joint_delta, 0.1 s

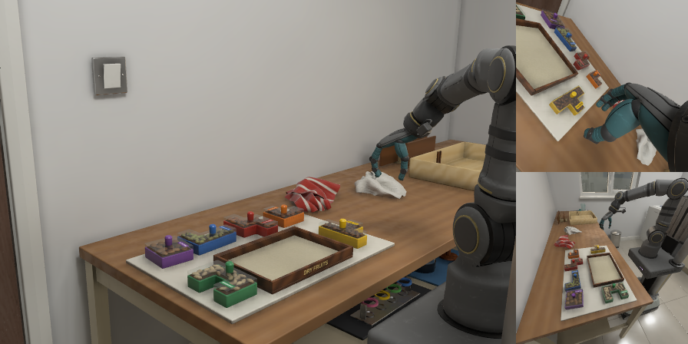R joints 28 -11 -14 119 33 52 -68, 374 -172 179, 0 0 -100, 99 16 0, 43, tips 13 10 105, 20 65 106, 5 67 105. Torso joints 448. Base. Camera -282 884 498, 70 -67 -25, -69 -72 1

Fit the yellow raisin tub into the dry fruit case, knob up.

R470559501492555500395484t500511500i500493500m500495500 B500500500
